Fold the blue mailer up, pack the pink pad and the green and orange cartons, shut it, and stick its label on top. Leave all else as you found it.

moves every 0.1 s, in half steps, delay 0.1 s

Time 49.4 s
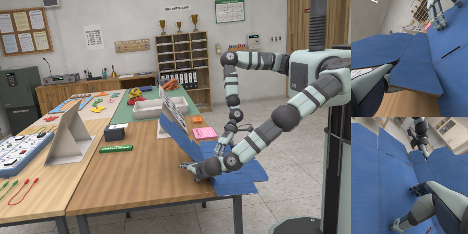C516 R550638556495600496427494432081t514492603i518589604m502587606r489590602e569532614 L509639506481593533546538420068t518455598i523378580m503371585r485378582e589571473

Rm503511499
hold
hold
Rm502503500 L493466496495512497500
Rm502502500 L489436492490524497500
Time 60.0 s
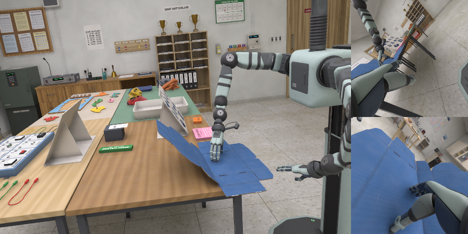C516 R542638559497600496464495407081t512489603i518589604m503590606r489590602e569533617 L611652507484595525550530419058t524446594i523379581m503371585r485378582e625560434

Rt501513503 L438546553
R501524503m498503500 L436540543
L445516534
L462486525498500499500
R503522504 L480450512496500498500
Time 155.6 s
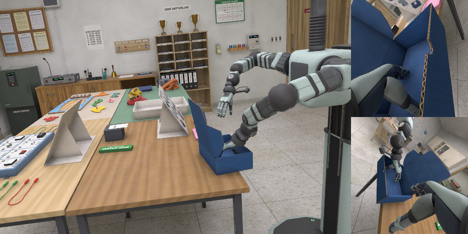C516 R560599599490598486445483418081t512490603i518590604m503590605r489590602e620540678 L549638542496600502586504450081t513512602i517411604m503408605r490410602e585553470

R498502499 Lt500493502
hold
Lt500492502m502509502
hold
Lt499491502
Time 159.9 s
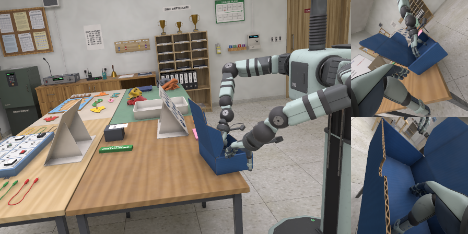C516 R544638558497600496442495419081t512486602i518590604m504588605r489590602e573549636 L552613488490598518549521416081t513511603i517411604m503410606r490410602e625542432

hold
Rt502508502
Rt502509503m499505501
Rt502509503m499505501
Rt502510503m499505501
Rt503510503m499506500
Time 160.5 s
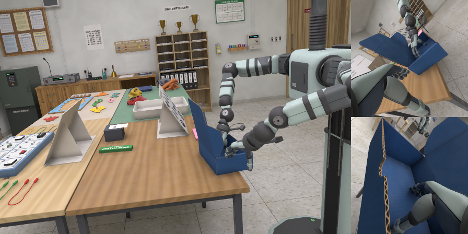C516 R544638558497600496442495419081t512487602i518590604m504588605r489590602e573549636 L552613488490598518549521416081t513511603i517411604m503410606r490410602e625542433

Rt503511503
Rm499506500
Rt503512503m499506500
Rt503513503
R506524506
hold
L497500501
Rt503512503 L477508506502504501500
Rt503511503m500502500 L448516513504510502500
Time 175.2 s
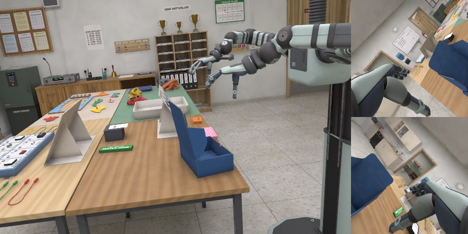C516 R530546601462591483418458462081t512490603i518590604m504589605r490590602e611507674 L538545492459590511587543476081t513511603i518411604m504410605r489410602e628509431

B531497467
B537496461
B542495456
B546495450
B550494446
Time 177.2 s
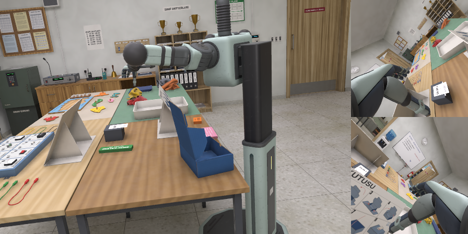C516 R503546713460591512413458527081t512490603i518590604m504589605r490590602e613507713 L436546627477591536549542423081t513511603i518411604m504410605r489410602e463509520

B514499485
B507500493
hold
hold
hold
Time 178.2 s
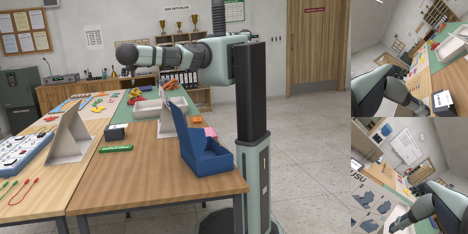C516 R504547720461591514415459531081t512490603i518590604m504589605r490590602e614507715 L433546637479591537545542421081t513511603i518411604m504410605r489410602e455509530

hold
hold
R512534495499496493500t500502500i500495501m500498500r500498500 L484534487492508498500t500498500i500506501m500503500r500503500
R523568492497492485500t500505501i500494501m500495500r500495500 L469570474484516496500t500495501i500508501m500505500r500505500
R527584487496490482500t500512503i500491503m500495501r500495500 L461586468482520495500t500494501m500505500r500505500
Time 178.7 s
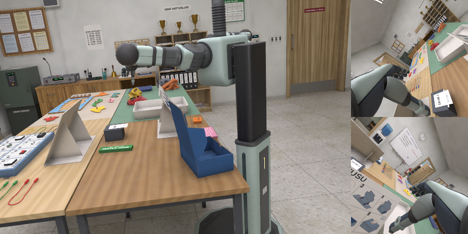C516 R505549720462592514414460530081t512490603i518589604m504589605r490590602e614508715 L432548636480591535543540419081t513510603i518412604m504410605r489410602e455510530

R527584487496488482500t500502501i500499500m500499500r500499500 L462584469482522495500t499495501m500505500r500505500
R529584488496488482500t500503501i500498500m500499500r500499500 L463586467482522495500t499495501i500502500m500501500
R531584489496490482500t500497499i500501499 L463586467482520495500t500490501i500504501m500502500
R529584488496490482500 L462586469482520495500t500499500i500499500m500502500
R526584489495488484500 L464584469482520495500
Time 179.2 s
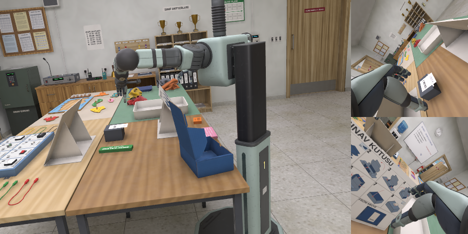C516 R512571717477597507406476523073t512497605i517580607m504585605r490585602e615513715 L422571628490597523528524407071t512502605i517420605m504416605r489417602e455515529

R528584490496488482500 L464584469481522497500
R529584488496490482500 L464584469481522497500i500499500
R527582487496490482500 L462584469482520495500e477522551
R529584488498490483500e472518510 L462584469482520495500
R527584487498490483500e469524511 L464584469482520495500
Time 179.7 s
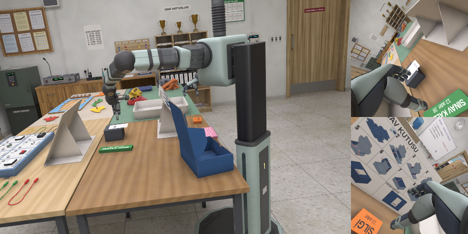C516 R519594714493600502401493514075t512494604i517580607m504585605r490585602e610516717 L412594620497600507510508401072t513503605i518418605m504418605r489417602e450518540

R526578489497490485500 L467578473483520498500
R517548493497492489500 L480548482489512499500
hold
L502498496
hold
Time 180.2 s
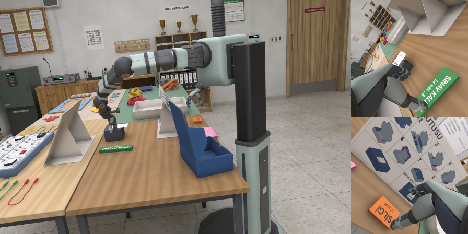C516 R524610713504600500400504507075t512494604i517580607m504585605r490585602e605520719 L405609615500600496497496400072t513503605i518418605m504418605r489417602e446523552

hold
hold
R499500502
L500498500
hold
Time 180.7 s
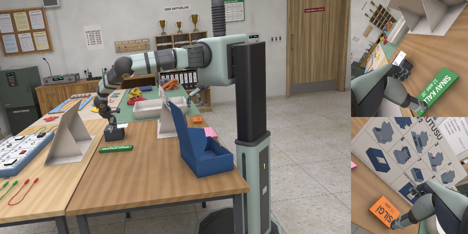C516 R524610713504600500400504507075t512494604i517580607m504585605r490585602e605520719 L405609614500600496497496400072t513503605i518418605m504418605r489417602e446523552

L503498499
hold
hold
R504544502 L502544501
R506590501501498503500 L504590502
R506604501 L504604502
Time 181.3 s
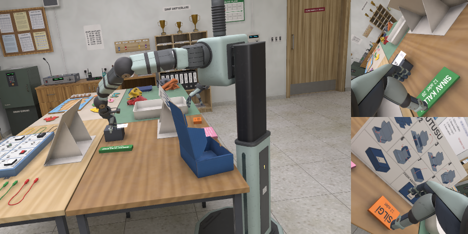C516 R524612713504600500400504507075t512494604i517580607m504585605r490585602e603521719 L405612614500600497497497400072t513503605i518418605m504418605r489417602e446525554

R504590502 L504590502
R504574497500498500500 L503574499
R505560496 L504560497
R504534497 L504534497
R503512499
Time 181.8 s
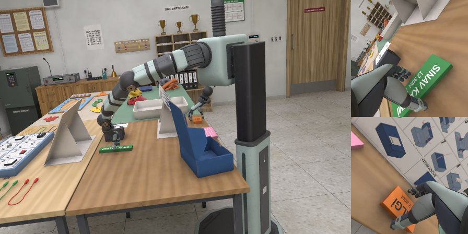C516 R525635713503600500400503505075t512494604i517580607m504585605r490585602e593532720 L404635615500600496497496400072t513503605i518418605m504418605r489417602e448541564

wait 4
R501498498 Lm499500500
hold
hold
R501498498t500502500i500506498m500498500r500498500 Lt500499500i500502500m500502500r500502500
Rt500505500i500502499m500495500r500495500 Lt500495500i500505500m500505500r500505500
Rt500505500i500502499r500495500 Lr500505500
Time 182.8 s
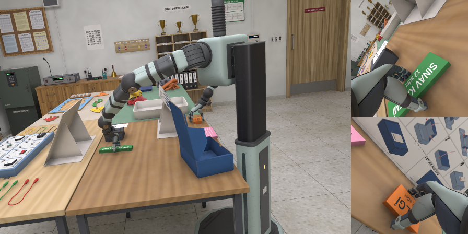C516 R525637713503600500400503505074t512496605i517581607m504584605r490584602e592533720 L405637615500600496497496400071t513502605i518419605m503419605r489418602e449543564

Rt500505500i500501499m500495500r500495500 Lt500496500i500505500m500506500r500505500
Rt500505500i500503498m500495500r500495500 Lt500496500i500505500m500505500r500505500
Rt500505500m500495500r500495500 Lt500496500i500505500m500505500r500505500
Rt500505500i500508498m500495500r500495500 Lt500496500i500505500m500505500r500505500
Rt500505500m500495500r500495500 Lt500496500i500505500m500505500r500505500
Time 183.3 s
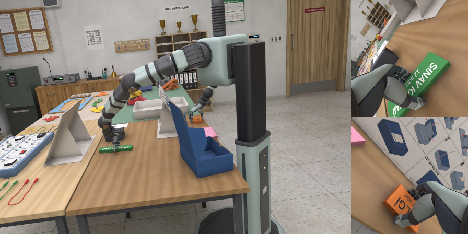C516 R525637713503600500400503505062t512503605i517579607m504576605r490576602e592533720 L405637615500600496497496400056t513495605i517427605m503426605r489426602e449543564

Rt500499500m500495500r500495500 Lt500496500i500505500m500505500r500505500
Rm500495500r500495500 Lt500496500i500505500m500505500r500505500
Rm500495500r500495500 Lt500496500i500505500m500505500r500505500
Rm500495500r500495500 Lt500501500i501500500m500502500r500505500
Rm500495500r500495500 Lt500494500i500503500
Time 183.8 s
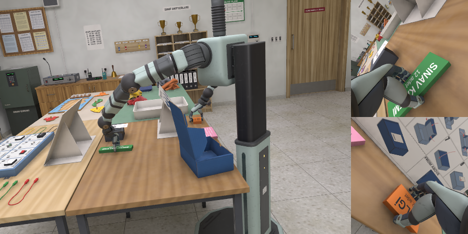C516 R525637713503600500400503505063t512503605i517587605m504569605r490569602e592533720 L405637615500600496497496400048t513493605i517433605m503433605r489433602e449543564

Rt500505501i500498501m499500500r500505500 Lt500486499i500506500m500501500r500501500
Rt500513500i500494501m500499499 Lt501480498i499509499m500503500r500501500
Rt501520499i500491502m500498499 Lr500502500
R501492498i500492502m500495499 L503492499t501481497i500511498m500506499
R501462498i500494501m500490498r500497500e520484501 L502462501t500482497
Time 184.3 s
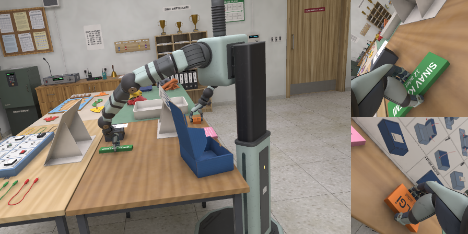C516 R525637713503600500400503505054t513509605i517580607m503572605r490573602e592533720 L405637615500600496497496400045t513490605i517433606m503433605r489433602e449543564

R500426500t499512499i500495501m501486498r500497500 L500426500
R502406501m501485497 L501404498
R501404498t498513498i500498500m501485497r500497500 L505402498502498501500
R496406500501502503500t498514498 L510404503504496502500e499448456
R489406503501504507500 L515406510506492501500
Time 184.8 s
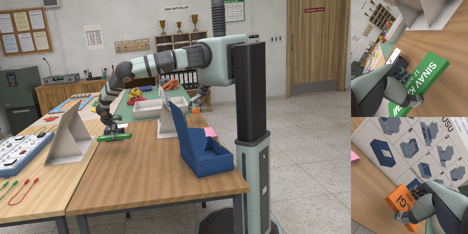C516 R525617713503600500400503505051t514509605i517574608m503571605r490571602e601524720 L405617615499600497498497400045t513490605i518433605m503433605r489433602e446528556

R483402507502508510500 L522402519511488501500
R478400507503510515500 L532398524514482503500
R473400508504512518500 L541398529518480505500
R470402509503512520500 L545400531520478504500
R468402510505512521500t497515498m501487498 L544402533522476505500
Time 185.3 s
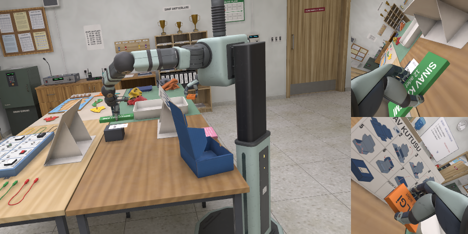C516 R519591715490599503401490514051t514509605i517574608m503571605r490571602e611516717 L413591621496600509512509401045t513490605i518433605m503433605r489433602e450518540

R468404510505514521500e512490495 L543404534520476504500
R467402512505514521500 L543402534520478504500
R469402511503514520500 L546402534520478504500
R468402510505512521500 L547402532521476507500
R468404508505512521500 L547402532521476507500
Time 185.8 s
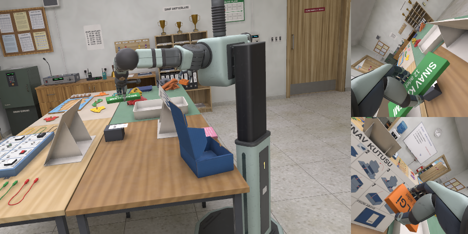C516 R509566718473596508407472525051t512508605i517574608m503571606r490571602e614512715 L424566631488596526532528410045t513491605i518433605m503433605r489434602e455514530

R468404508505514521500 L544404533520478504500
R470408509504512518500 L542410532519480503500e493480517
R481442506503508511500 L528442520512486502500e494486515
R495476502
hold
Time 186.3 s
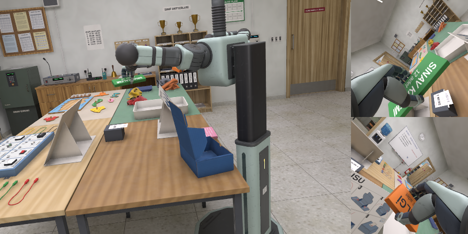C516 R502546720461591515415458532051t512508605i517574608m503571606r490571602e612505715 L433546638479591537545542421045t513491605i518433605m503433605r489434602e455509531

L501498498
hold
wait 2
R504500497 L504496497
hold
Lt499482498m501506499r501503499
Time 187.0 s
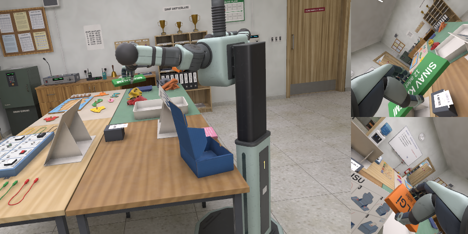C516 R502546720461591515415458532051t512508605i517574608m503571606r490571602e612506715 L433546638479591537545542421045t513491605i518433605m503433605r489434602e455509531

hold
hold
B498500503
B492499511
B483498522
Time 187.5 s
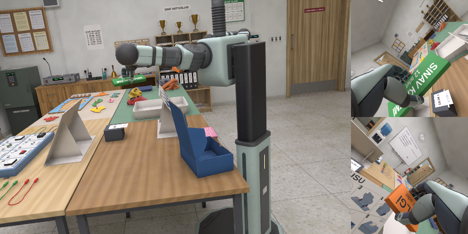C516 R502546720461591515415458531051t512508605i517574608m503571606r490571602e612506715 L433546637479591536546542422045t512491605i518434605m504434605r490434602e455509530

Lt501481497 B474497534
L509494491 B466496545
B458495555
B452494564
B447493571
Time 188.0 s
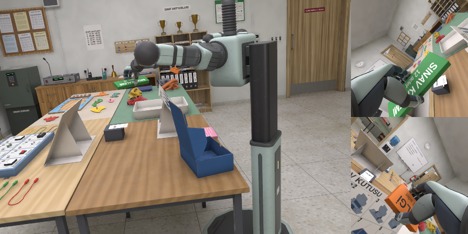C516 R498546699459591508411458518051t512508605i517574608m503571606r490571602e608506712 L443546607474591533557542430045t513491605i518434605m504434605r490434602e478509508

B443492576
B441491579
R506498501499500502500 B440491580
L505498503499500502500 B440491581
B442491578
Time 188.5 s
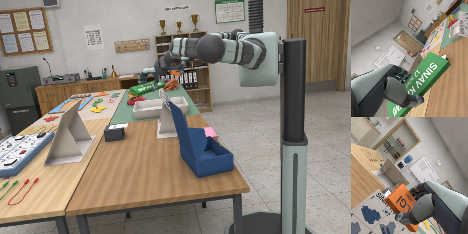C516 R499546661458591496410458492051t512508605i517574608m503571606r490571602e601506705 L471546556466591524575542449045t513491605i518434605m504434605r490434602e531509472

R501500503 L501498503 B445492574
B450493568
B455494560
B461495551
B469497541
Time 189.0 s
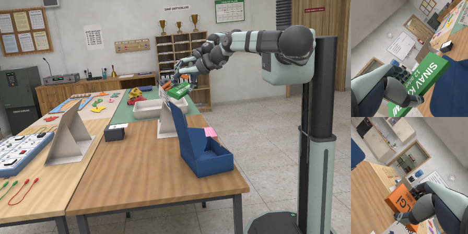C516 R508546629460591486415458470051t512508605i517574608m503571606r490571602e595506696 L508546521460591515585542468045t513491605i518434605m504434605r490434602e588509454

B478498530
B487499518
hold
hold
hold
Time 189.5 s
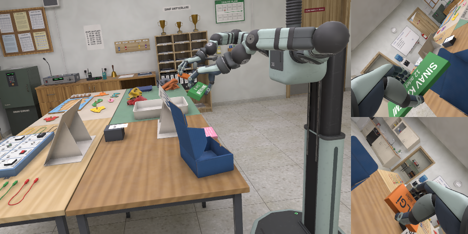C516 R513546619461591483417458463051t512508605i517574608m503571606r490571602e594506693 L521546512459591511587542475045t513491605i518434605m504434605r490434602e611509451

hold
hold
L520528527499490493500t502481497
R504498500 L525564554500480484500
L527582569501476478500
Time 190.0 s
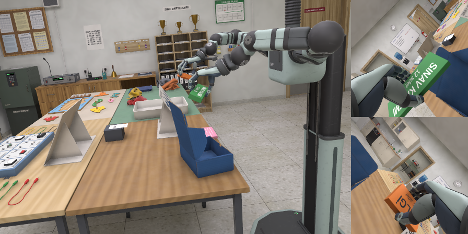C516 R513546619461590483417457463051t512508605i517574608m503571606r490571602e594506693 L522550515462592509590539479045t513491605i518434605m504434605r490434602e609508452

L524582570501474478500
L527582569500474479500
L529580568500476479500e383480612
L530578566502476479500
L530580566502474479500e406488645
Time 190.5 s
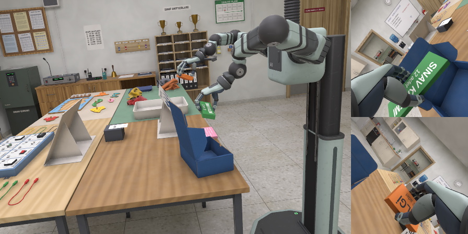C516 R512547620461591483417458463051t512508605i517574608m503571606r490571602e594506693 L528573533480598503598520501045t514491605i518434605m504434605r490434602e580500473

L529582565501474478500e424482659
L525582563500474479500e444492656
L517586557500476479500e460528626
L507592547501478482500
L486594526502484488500t499481497i499510499m500506498r500502500
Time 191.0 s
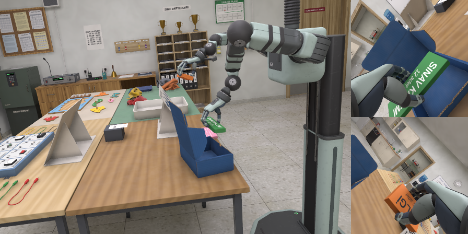C516 R512547620461591483417458464051t512508605i517574608m503571606r490571602e594506693 L534595550498600500597501524045t514491605i518434605m504434605r490434602e562500510

L468592505501490494500
L461586493
L465580488
L478568490
L489556494
